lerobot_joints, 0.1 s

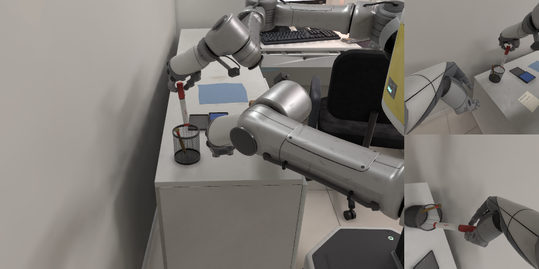R joints 86 38 -77 106 43 -98 49, 703 -83 221, 19 -59 -78, 93 36 -4, 7, tips 16 35 134, 17 67 135, 7 48 68, -11 46 60. L joints 52 81 -48 110 -80 45 -141, 560 204 207, -14 -56 -82, -98 17 6, 15, tips 15 -29 134, 16 -74 135, 7 -46 80, -11 -44 71. Torso joints 580. Camera 577 900 645, 6 -86 -51, -100 -6 -2
{"right_j1.pos": 86.0, "right_j2.pos": 37.9, "right_j3.pos": -76.6, "right_j4.pos": 106.2, "right_j5.pos": 43.1, "right_j6.pos": -98.1, "right_j7.pos": 48.6, "right_grip.pos": 6, "right_thumb_x.pos": 16.0, "right_thumb_y.pos": 34.6, "right_thumb_z.pos": 133.7, "right_index_x.pos": 17.2, "right_index_y.pos": 66.6, "right_index_z.pos": 135.2, "right_middle_x.pos": 7.3, "right_middle_y.pos": 48.3, "right_middle_z.pos": 68.4, "right_ring_x.pos": -10.8, "right_ring_y.pos": 46.2, "right_ring_z.pos": 60.5, "left_j1.pos": 52.2, "left_j2.pos": 81.4, "left_j3.pos": -47.6, "left_j4.pos": 109.9, "left_j5.pos": -79.9, "left_j6.pos": 45.1, "left_j7.pos": -140.8, "left_grip.pos": 15, "left_thumb_x.pos": 14.9, "left_thumb_y.pos": -28.5, "left_thumb_z.pos": 134.0, "left_index_x.pos": 16.3, "left_index_y.pos": -73.8, "left_index_z.pos": 135.3, "left_middle_x.pos": 6.9, "left_middle_y.pos": -46.4, "left_middle_z.pos": 79.7, "left_ring_x.pos": -11.1, "left_ring_y.pos": -43.5, "left_ring_z.pos": 71.3, "t1.pos": 579.6}

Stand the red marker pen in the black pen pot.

{"right_j1.pos": 83.7, "right_j2.pos": 37.7, "right_j3.pos": -79.0, "right_j4.pos": 107.3, "right_j5.pos": 39.4, "right_j6.pos": -95.9, "right_j7.pos": 53.3, "right_grip.pos": 0, "right_thumb_x.pos": 16.0, "right_thumb_y.pos": 40.6, "right_thumb_z.pos": 131.7, "right_index_x.pos": 18.0, "right_index_y.pos": 60.0, "right_index_z.pos": 133.3, "right_middle_x.pos": 7.3, "right_middle_y.pos": 48.4, "right_middle_z.pos": 68.6, "right_ring_x.pos": -10.8, "right_ring_y.pos": 46.3, "right_ring_z.pos": 60.4, "left_j1.pos": 52.6, "left_j2.pos": 81.5, "left_j3.pos": -47.5, "left_j4.pos": 109.8, "left_j5.pos": -79.6, "left_j6.pos": 45.5, "left_j7.pos": -140.7, "left_grip.pos": 15, "left_thumb_x.pos": 15.0, "left_thumb_y.pos": -27.8, "left_thumb_z.pos": 134.1, "left_index_x.pos": 16.9, "left_index_y.pos": -73.7, "left_index_z.pos": 135.7, "left_middle_x.pos": 6.8, "left_middle_y.pos": -46.6, "left_middle_z.pos": 79.9, "left_ring_x.pos": -11.1, "left_ring_y.pos": -43.0, "left_ring_z.pos": 70.6, "t1.pos": 575.4}
